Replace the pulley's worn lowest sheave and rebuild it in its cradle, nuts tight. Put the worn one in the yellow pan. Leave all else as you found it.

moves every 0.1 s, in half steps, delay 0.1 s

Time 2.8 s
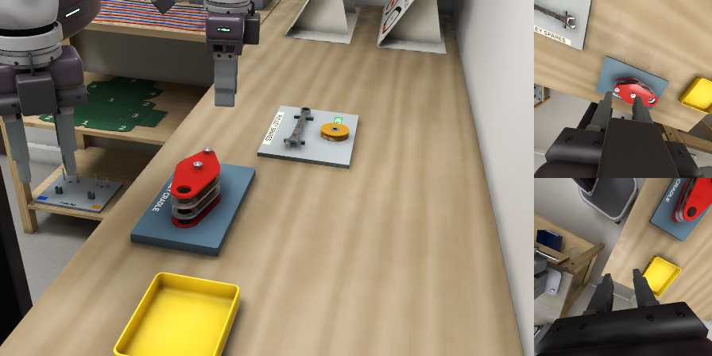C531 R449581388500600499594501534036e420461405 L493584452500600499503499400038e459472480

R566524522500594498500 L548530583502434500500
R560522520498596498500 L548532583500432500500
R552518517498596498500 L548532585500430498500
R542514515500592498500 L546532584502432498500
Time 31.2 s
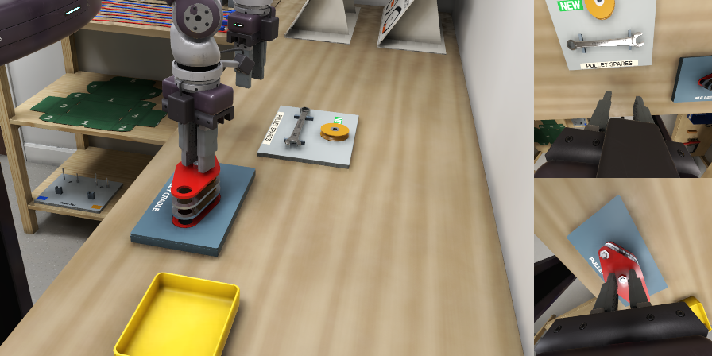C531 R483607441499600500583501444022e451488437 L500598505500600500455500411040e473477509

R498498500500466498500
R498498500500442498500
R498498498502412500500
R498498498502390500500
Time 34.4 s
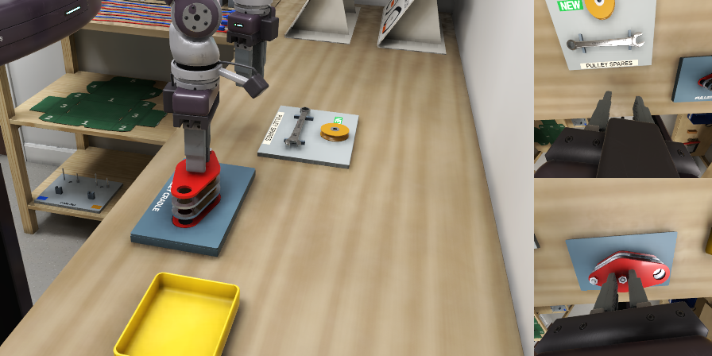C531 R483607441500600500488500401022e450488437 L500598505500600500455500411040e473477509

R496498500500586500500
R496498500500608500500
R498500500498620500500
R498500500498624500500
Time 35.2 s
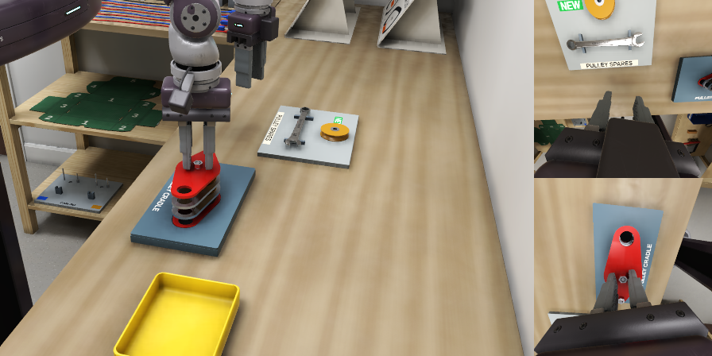C531 R483607441500600501400500505022e450488436 L500598505500600500455500411040e473477509

R498498500500620500500
R498498500500622500500
R498498500500622500500
R498498500498622500500
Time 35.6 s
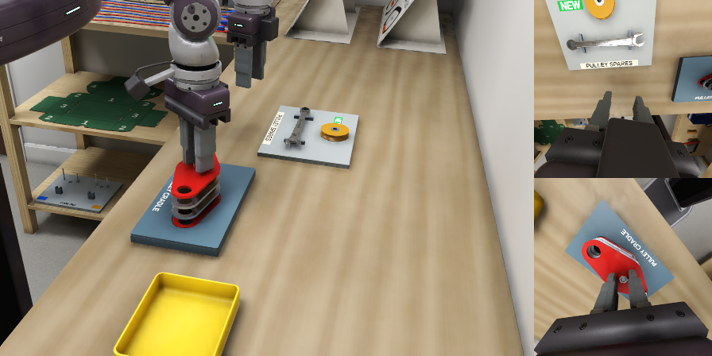C531 R483607441501600500442500581022e450488437 L500598505500600500455500411040e473477509

R496498498498620500500
R496498500500620500500
R498500500500622500500
R498500498500622500500
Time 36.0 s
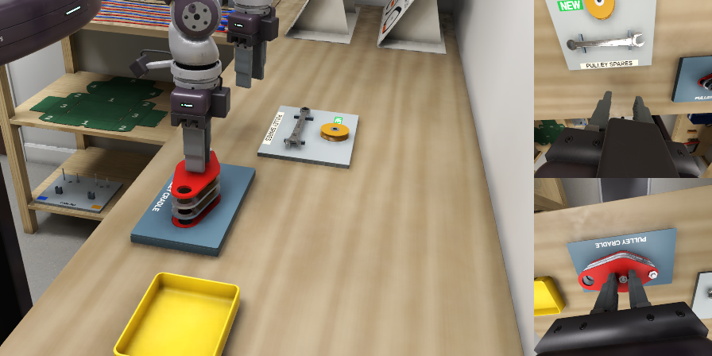C531 R483607442500600500527500596022e450488437 L500598505500600500455500411040e473477509

R498498498498622500500
R496498500498622500500
R496498500500622500500
R496498500500624500500
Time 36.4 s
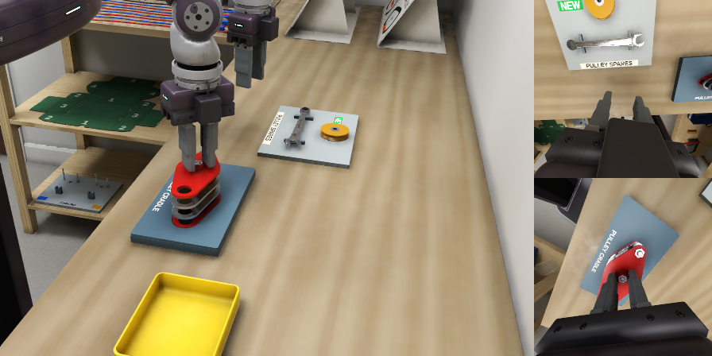C531 R483607441500600499592501539022e450488437 L500598505500600500455500411040e473477509

R498498500498622500500
R498500500498612500500
R498498500500572500500
R498498500500526500500
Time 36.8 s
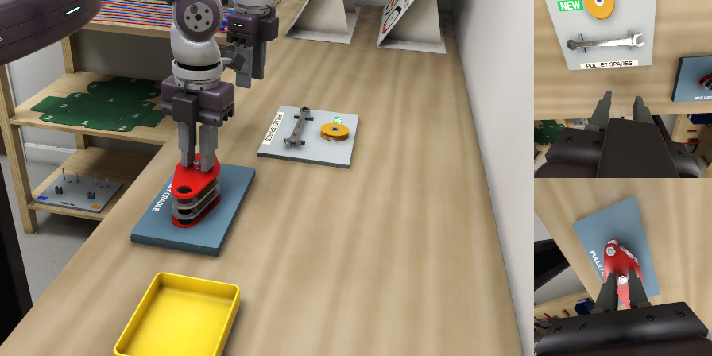C531 R483607441499600500589501453022e450488437 L500598505500600500455500411040e473477509

hold
hold
R496498500500494498478
R496498500500486498500
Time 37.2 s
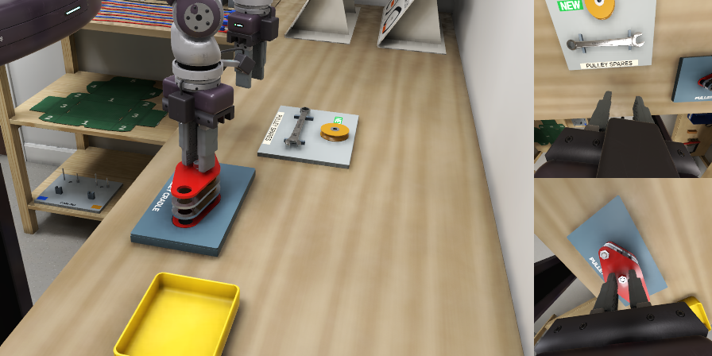C531 R483607442499600500582501443022e450488437 L500598505500600500455500411040e473477509

R498498498500466500500
R498498498500442500500
R498498498500412500500
R498498498502390500500
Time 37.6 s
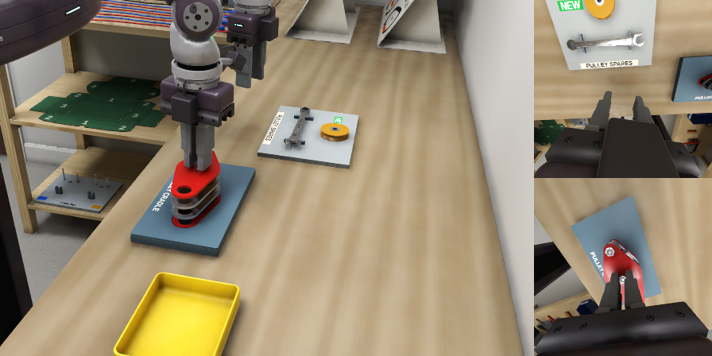C531 R483607442500600500594500465012e450488437 L500598505500600500455500411040e473477509

R498498498502382500500
R498498500502380500500
R498498500502380500500
R498498500502376500500
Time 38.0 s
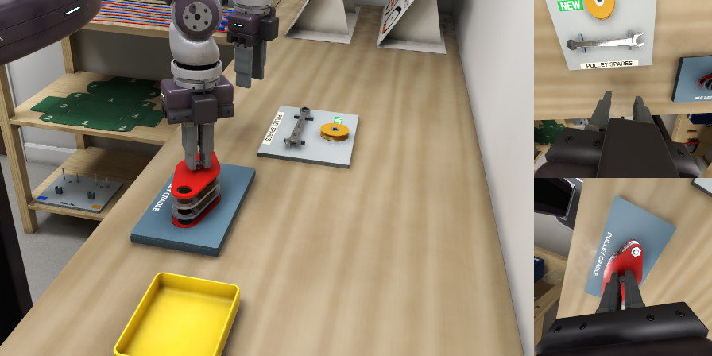C531 R483607442500600499588500547012e450488437 L500598505500600500455500411040e473477509

R498498500502378500500
R498498500502378500500
R498498500502380500500
R498498500502378500500
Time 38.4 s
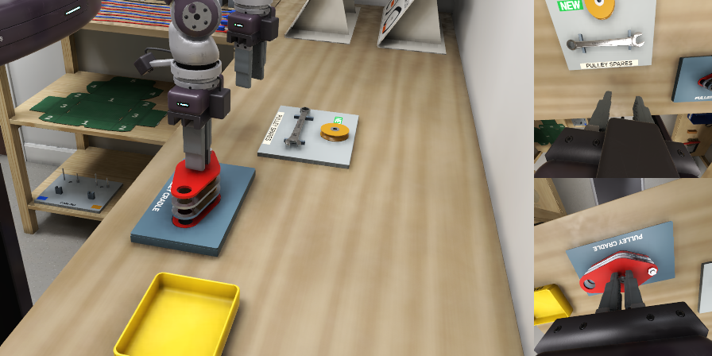C531 R483607442500600499518500598012e450488437 L500598505500600500455500411040e473477509

R498498500502380500500
R498498500502378500500
R498498500502378500500
R498498500502376500500
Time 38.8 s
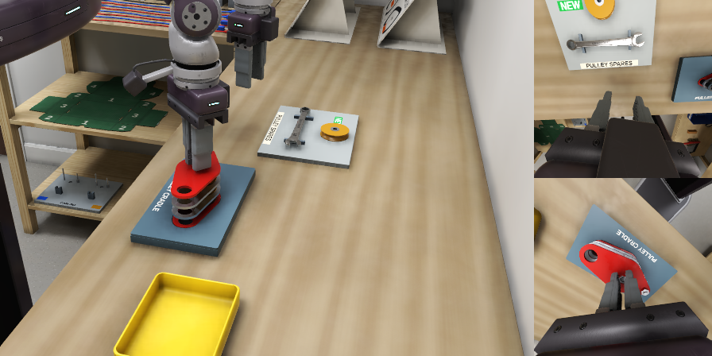C531 R483607441501600500435501576012e450488437 L500598505500600500455500411040e473477509

R498498500502378500500
R496500500502378500500
R496500500502376500500
R496498500502378502500
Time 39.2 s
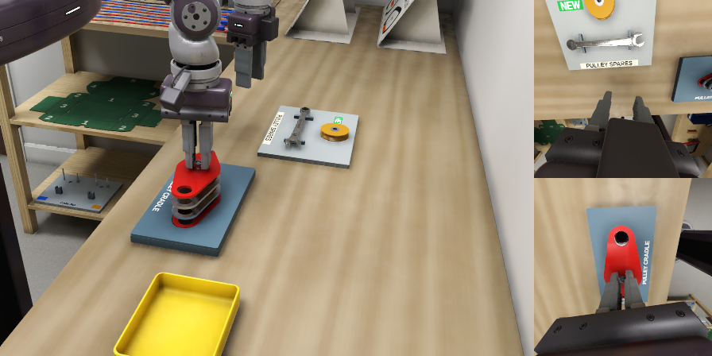C531 R483607441501600500400501495012e450488437 L500598505500600500455500411040e473477509

R498498500502378502500
R498498500502378500500
R496498500502380500500
R498498500500386500500
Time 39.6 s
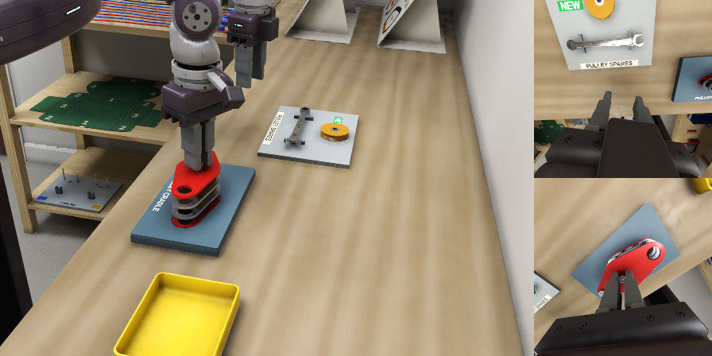C531 R483607441500600500442500419012e450488436 L500598505500600500455500411040e473477509

R498498500500426500500
hold
R498498500500496500500
hold
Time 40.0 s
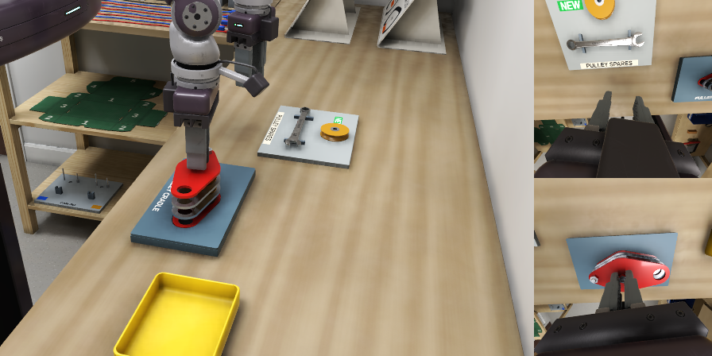C531 R483607442500600500492500400012e450488437 L500598505500600500455500411040e473477509

R498498500500500500510
R498498500500506500500
R496500500500514500500
R496500498500534500500
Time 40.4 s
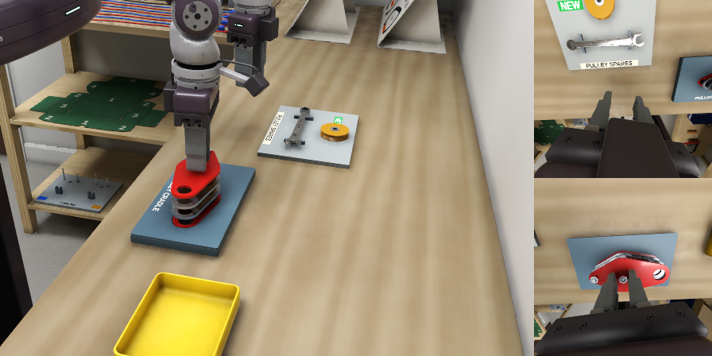C531 R483606442500600500491500400022e450488437 L500598505500600500455500411040e473477509

R496498498500558500500
R498498500500588500500
R498498500500610500500
R498498500498618500500
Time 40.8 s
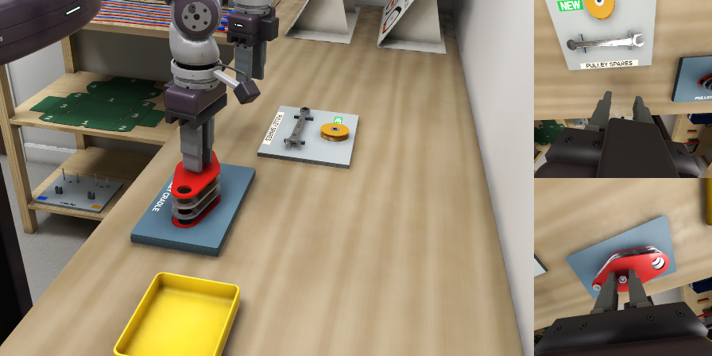C531 R483607442500600500451500413022e450488436 L500598505500600500455500411040e473477509

R498498500498620500500
R498500500498620500500
R498500498500622500500
R498498498500622500500
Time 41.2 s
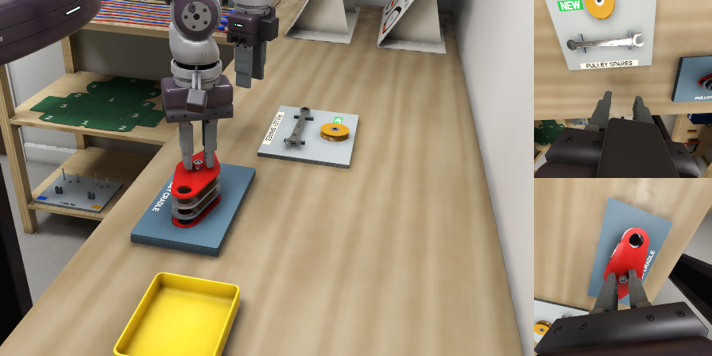C531 R483607442500600500401500483022e450488437 L500598505500600500455500411040e473477509

R496498500498622500500
R496498500498622500500
R498498500500622500500
R498498500500624500500
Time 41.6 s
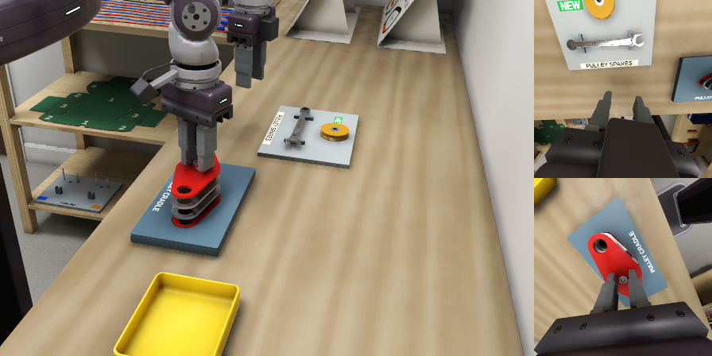C531 R483607441500600500425501566022e450488437 L500598505500600500455500411040e473477509

R498498500500622500500
R498498500498622500500
R498498498498620500500
R496498500500622500500
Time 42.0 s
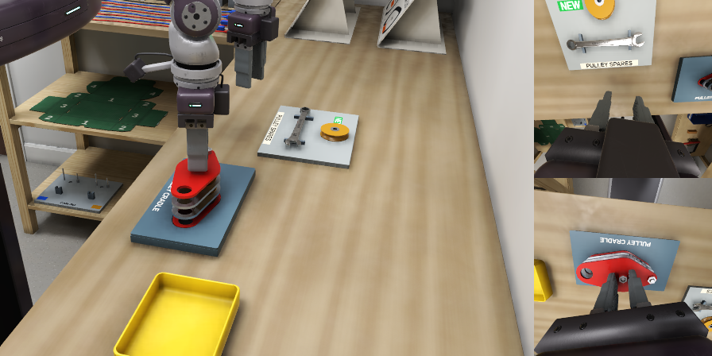C531 R483607442500600500505500600022e450488437 L500598505500600500455500411040e473477509

R496500500500622500500
R498500500498622500500
R498498498498620500500
R498498498500620500500
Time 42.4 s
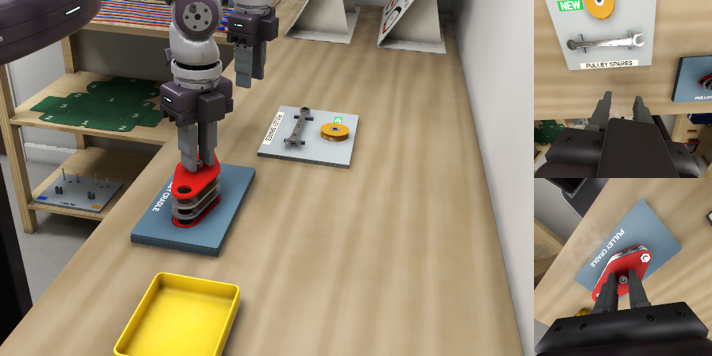C531 R483607442500600499582501558022e450488437 L500598505500600500455500411040e473477509

R498498500500622498500
R496498500498622500500
R496498500498612500500
R498498500500570500500
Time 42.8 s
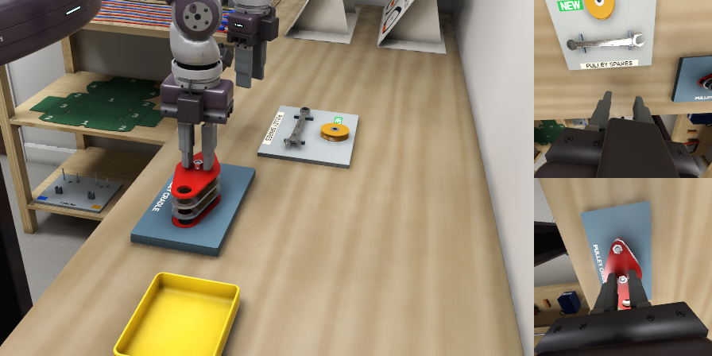C531 R483607441499600500596501472022e450488437 L500598505500600500455500411040e473477509

R498498500500526500500
hold
hold
R498500500500494498478
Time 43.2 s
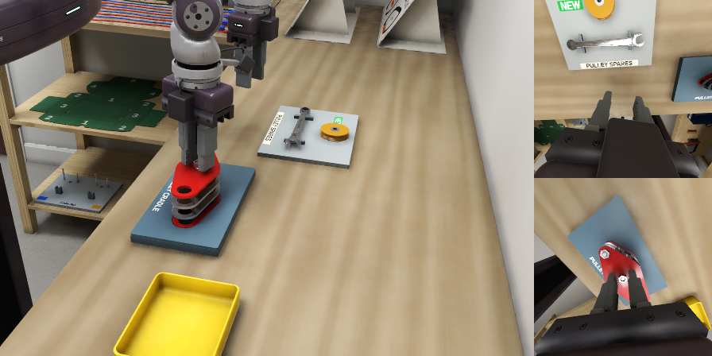C531 R483606441499600500582501443022e450488437 L500598505500600500455500411040e473477509

R498500500500486498500
R498498500500466500500
R498498500500442500500
R498498500502412500500
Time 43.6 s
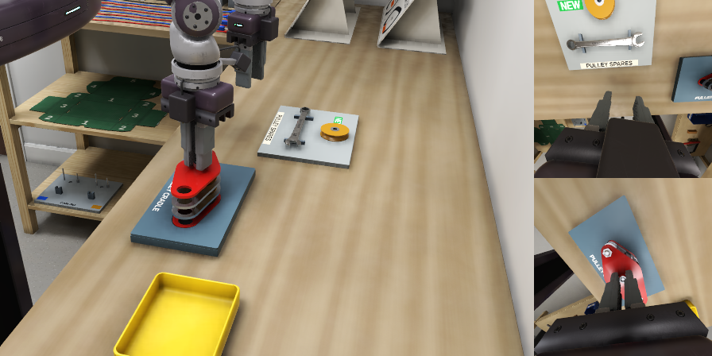C531 R483607441499600500589500454012e450488437 L500598505500600500455500411040e473477509

R498498500502390500500
R498500500502380500500
R498500500502380500500
R498500500502380500500
